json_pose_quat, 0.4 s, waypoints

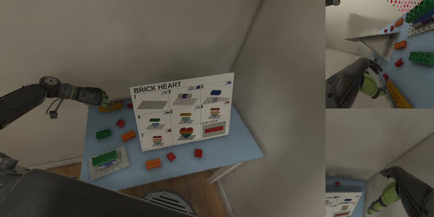R 585 -109 550, 0 0 -100, 100 0 0, 96, tips 15 -12 123, 21 106 124, 4 106 125, -13 107 122, -28 104 102. L 443 396 97, 45 -17 -88, 0 98 -19, 44, tips 15 -17 124, 24 -77 126, 6 -76 125, -10 -40 66, -21 -39 59. Base. Camera 94 21 651, 58 15 -80, 25 -97 0
{"right": {"position": [0.585, -0.109, 0.550], "rotation": [0.001, -0.707, -0.707, 0.003], "gripper": 0.096, "thumb": [0.015, -0.012, 0.123], "index": [0.021, 0.106, 0.124], "middle": [0.004, 0.106, 0.125], "ring": [-0.013, 0.107, 0.122], "little": [-0.028, 0.104, 0.102]}, "left": {"position": [0.443, 0.396, 0.097], "rotation": [0.232, -0.022, 0.968, -0.094], "gripper": 0.044, "thumb": [0.015, -0.017, 0.124], "index": [0.024, -0.077, 0.126], "middle": [0.006, -0.076, 0.125], "ring": [-0.010, -0.040, 0.066], "little": [-0.021, -0.039, 0.059]}, "base": [0.000, 0.000, 0.000]}

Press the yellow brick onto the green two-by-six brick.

{"right": {"position": [0.585, -0.109, 0.549]}, "left": {"position": [0.489, 0.417, 0.073], "rotation": [0.264, -0.082, 0.957, -0.084]}}
